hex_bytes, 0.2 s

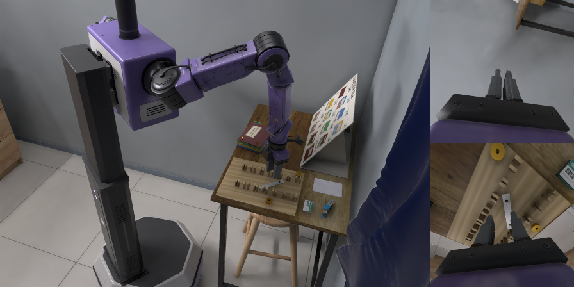R 234 926 1042, 0 100 0, 43 0 -90, 36. L -254 921 1585, 92 0 38, 0 100 -1, 11. Base. Camera 992, 1 61 80, 100 -1 0

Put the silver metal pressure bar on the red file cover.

79889D8757FF8008379DF800800800800800800E24800800800
